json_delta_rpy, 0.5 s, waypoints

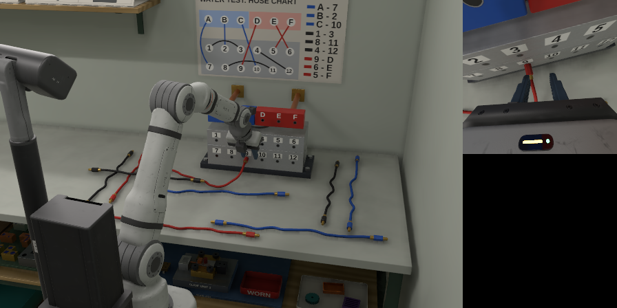R 707 -92 948, 53 -3 -85, -6 -100 0, 36. Base. Camera -847 -581 1739, 85 30 -44, 33 -94 -1

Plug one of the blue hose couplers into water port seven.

{"arm": {"position": {"x": -42.5, "y": -79.0, "z": -2.5}, "rotation": {"roll": -0.4, "pitch": -0.2, "yaw": -34.8}}, "base": {"forward": 0.2, "left": 0.0, "turn_left": 0.0}}
